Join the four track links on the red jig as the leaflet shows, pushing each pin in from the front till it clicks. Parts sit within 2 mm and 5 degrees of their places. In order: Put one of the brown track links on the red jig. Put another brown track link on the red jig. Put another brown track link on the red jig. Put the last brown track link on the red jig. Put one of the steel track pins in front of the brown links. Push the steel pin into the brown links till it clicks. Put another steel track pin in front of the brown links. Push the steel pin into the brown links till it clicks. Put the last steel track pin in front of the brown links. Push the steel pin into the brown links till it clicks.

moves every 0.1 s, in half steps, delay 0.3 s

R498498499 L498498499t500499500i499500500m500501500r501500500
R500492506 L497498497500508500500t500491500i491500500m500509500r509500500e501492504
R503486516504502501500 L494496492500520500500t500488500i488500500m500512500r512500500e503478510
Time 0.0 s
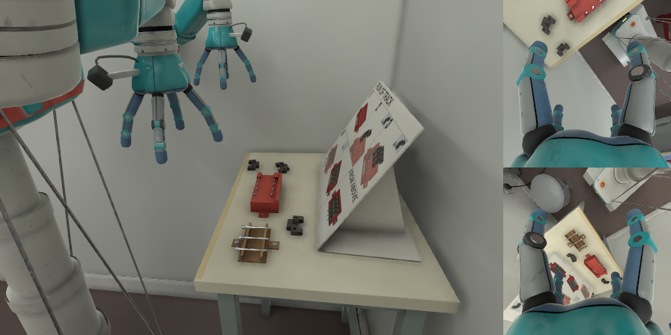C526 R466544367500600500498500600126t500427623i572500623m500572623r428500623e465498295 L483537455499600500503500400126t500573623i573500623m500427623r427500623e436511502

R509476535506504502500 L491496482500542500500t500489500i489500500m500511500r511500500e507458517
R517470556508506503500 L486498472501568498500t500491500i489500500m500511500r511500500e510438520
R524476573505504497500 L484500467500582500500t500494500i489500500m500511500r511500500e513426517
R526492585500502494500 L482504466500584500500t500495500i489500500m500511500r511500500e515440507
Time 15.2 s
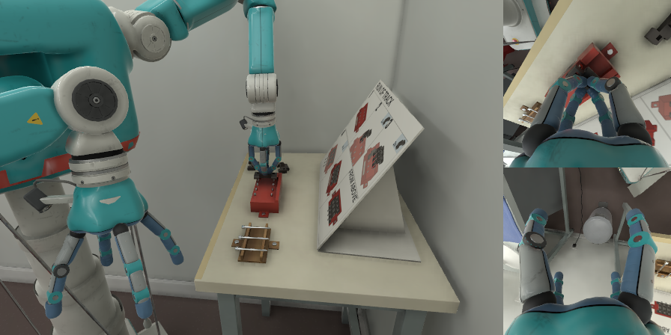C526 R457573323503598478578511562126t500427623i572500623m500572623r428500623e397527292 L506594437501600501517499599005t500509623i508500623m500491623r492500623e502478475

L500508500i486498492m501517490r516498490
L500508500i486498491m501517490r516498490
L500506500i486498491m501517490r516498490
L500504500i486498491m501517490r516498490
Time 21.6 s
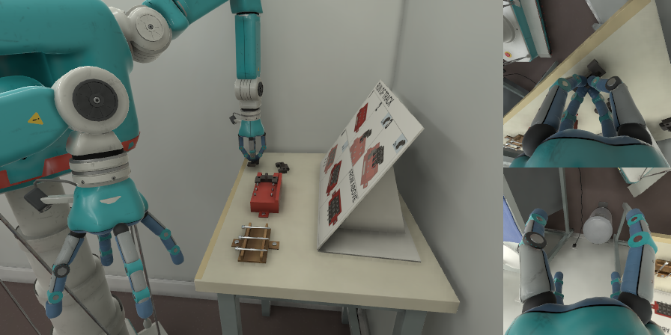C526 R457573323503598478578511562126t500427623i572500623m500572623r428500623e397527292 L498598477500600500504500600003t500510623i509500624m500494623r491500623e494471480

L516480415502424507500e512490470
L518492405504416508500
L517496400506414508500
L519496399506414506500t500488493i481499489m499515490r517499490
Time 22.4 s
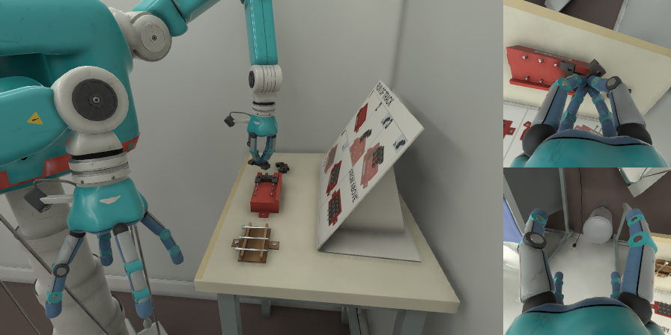C526 R457573323503598478578511562126t500427623i572500623m500572623r428500623e397527292 L505589441490599503414490550003t500510623i509500624m500494623r491500623e499473474

L505512479502476501500i481498489m499515490r517498490
L501512492i481498489m499515491r516498491
L500508500i481498489m499515491r516498491
L499504502500500500500i481498488m499515490r516498490
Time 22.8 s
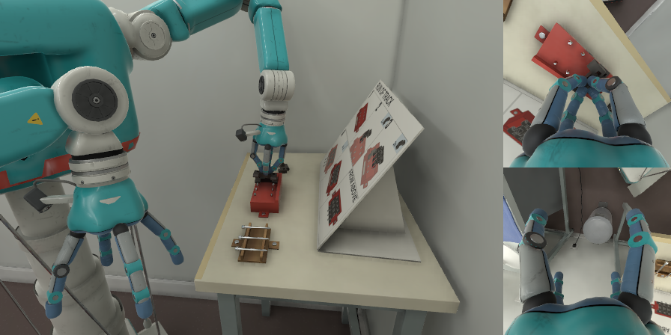C526 R457573323503598478578511562126t500427623i572500623m500572623r428500623e397527292 L507591430487599503402486517003t500510623i509500624m500494623r491500623e503484476

Li481498488m499515490r516498490
Li481498488m499515490r516498490
Li481498489m499515491r516498491
Li481498489m499514491r516498491
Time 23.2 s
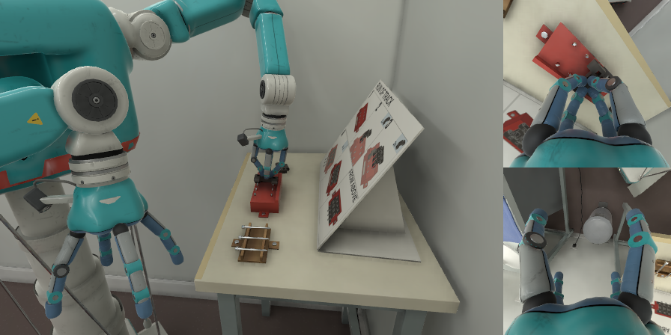C526 R457573323503598478578511562126t500427623i572500623m500572623r428500623e397527292 L507593430487599502402486516003t500510623i509500624m500494623r491500623e504486477

Li481498489m499514491r516498491
Li481497489m499515491r516497491
Li481497489m499515491r516497491
Li481497489m499515491r516497491
Li481497488m499515490r516497490
L497500503i481497488m499515490r517497490
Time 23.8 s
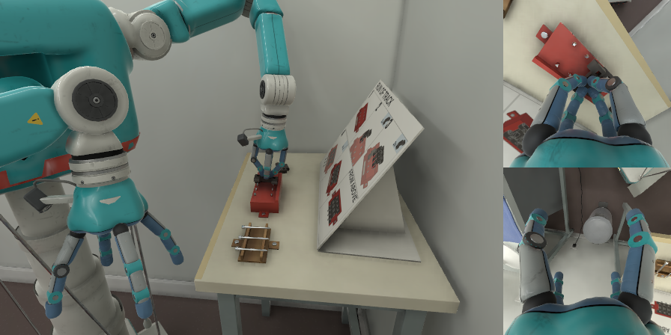C526 R457573323503598478578511562126t500427623i572500623m500572623r428500623e397527292 L507593430487599502402486516003t500510623i509500624m500494623r491500623e504486477

L496504507i481497488m499515490r517497490
L496506507501502498500i481497489m499515491r516497491
L499504504i481497489m498515491r516497491
L500502500i481497489m498515491r516497491
L502500501i481497488m498515490r516497490
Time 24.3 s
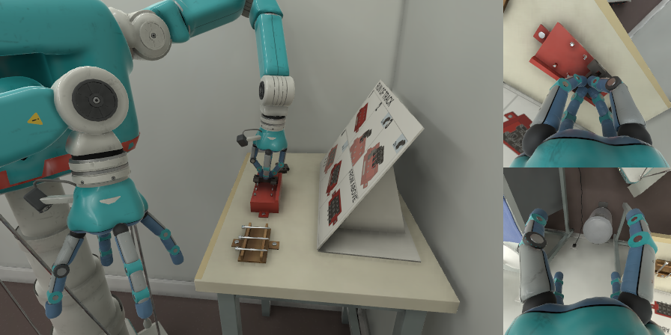C526 R457573323503598478578511562126t500427623i572500623m500572623r428500623e397527292 L507594431487599503402487517003t500510623i509500624m500494623r491500623e504486477

L504498501498500499500i481497488m498515490r516497490
L502498501499500497500i481497488m498515490r516497490
L499502502499500491500i481497488m498515490r516497490
L496504501498500487500i481497488m498515491r516497491
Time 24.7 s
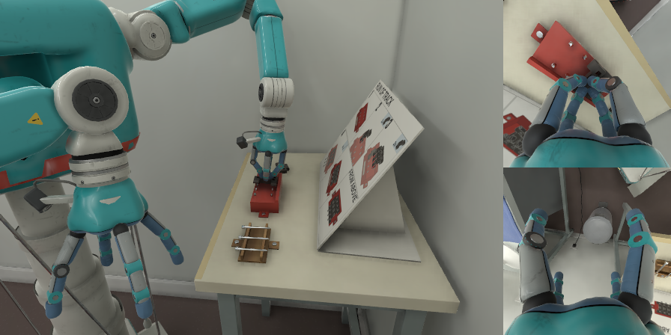C526 R457573323503598478578511562126t500427623i572500623m500572623r428500623e397527292 L507594431488599502402487517003t500510623i509500624m500494623r491500623e504487477

L495506503497500484500i481497488m498515491r516497491
L495508503497500484500i481497488m498515491r516497491
L496506501498500489500i482497489m498514491r516497491
L498506499i482497489m498515491r516497491
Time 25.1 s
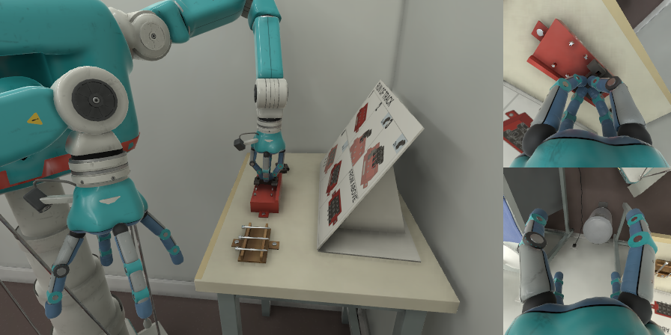C526 R457573323503598478578511562126t500427623i572500623m500572623r428500623e397527292 L506596431496600501402496517003t500510623i509500624m500494623r491500623e503486477

Li482496488m498515490r517496490
Li482496488m498515490r516496490
Li482496488m498515490r516496490
Li482496489m498515491r516496491
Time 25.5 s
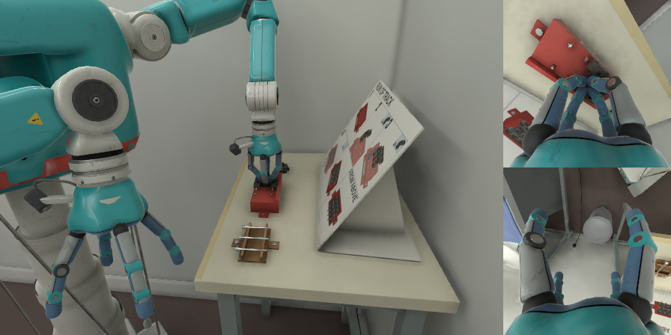C526 R457573323503598478578511562126t500427623i572500623m500572623r428500623e397527292 L506597431501600500401501517003t500510623i509500624m500494623r491500623e504487477

Lt500489494i483498490m498514492r514498492
Lt500495498i492498496m499506497r507498497
Lt500501500i501500500m500499500r499500500
L499496502t500502500i502500500m500498500r498500500
Lt500503500i503500500m500497500r497500500
L499488502m500498499
